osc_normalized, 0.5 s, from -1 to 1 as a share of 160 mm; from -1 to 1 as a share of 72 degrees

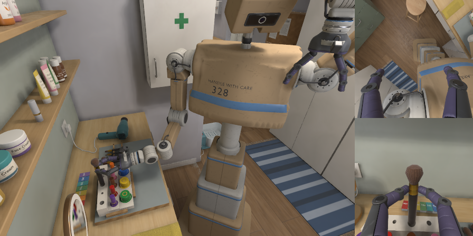R 421 -506 971, 63 -78 -6, -78 -63 1, 15, tips 0 -17 145, 0 15 146. L 169 228 1387, 0 0 -100, 0 -100 0, 126, tips 0 75 146, 0 -74 147. Base. Camera 844 52 1620, -78 -32 -54, -38 93 -1

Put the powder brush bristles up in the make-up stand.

[0.003, -0.006, -0.237, 0.000, 0.000, 0.000, 0.99, 0.000, 0.000, 0.000, 0.000, 0.000, 0.000, 0.000, 0.000, 0.000, 0.000, 0.000, 0.000, -1.00, 0.000, 0.000, 0.000, 0.000, 0.000, 0.000, 0.000, 0.000, 0.000]
